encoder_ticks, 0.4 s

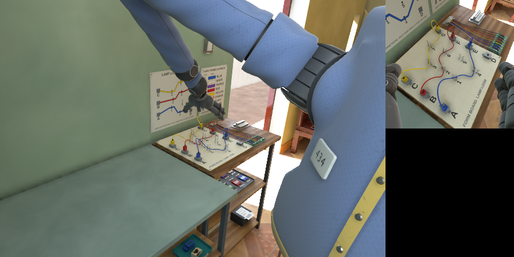R joints 120 19 117 129 2 -23 -24, 224 -896 256, -22 -70 -67, -95 31 -1, 152, tips 0 -92 177, 15 90 178, -15 90 178. Torso joints 741. Base. Camera 399 287 684, -10 -91 -40, -100 9 5
3415,2261,3383,3520,2070,1781,1771,152,0,-92,177,15,90,178,-15,90,178,741,0,0,2048

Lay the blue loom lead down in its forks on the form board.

done
